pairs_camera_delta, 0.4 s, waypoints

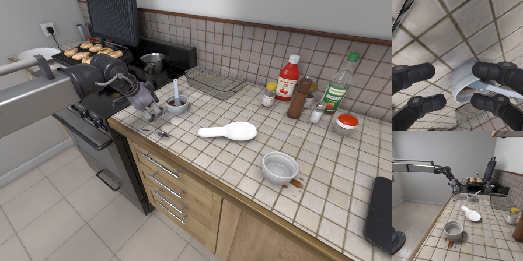R -150 -82 717, 30 30 91, -44 -80 41, 34, tips 18 -29 131, 18 22 131, -18 21 131, -18 -20 131. Camera 476, -2 -75 -66

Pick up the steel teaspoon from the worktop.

position x=-21 y=+28 z=-13 rotation rx=+0.7 ry=+5.4 rz=+18.4 grip=-13 thumb thumb_x=+0 thumb_y=+8 thumb_z=-1 index index_x=+0 index_y=-5 index_z=-1 middle middle_x=+0 middle_y=-4 middle_z=-1 ring ring_x=+0 ring_y=+3 ring_z=+0
